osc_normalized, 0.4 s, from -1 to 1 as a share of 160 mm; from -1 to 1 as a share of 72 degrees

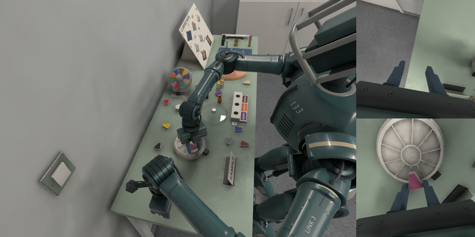R 441 75 863, -7 10 -99, -80 -61 0, 33. L 450 368 970, 0 0 -100, 0 -100 0, 47. Base. Camera 305 584 1620, 24 -64 -73, -96 -26 -9

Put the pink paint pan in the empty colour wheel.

[-0.019, -0.026, 0.004, 0.000, 0.000, 0.000, 0.50, 0.000, 0.000, 0.000, 0.000, 0.000, 0.000, 0.14, 0.000, 0.000, 0.000]
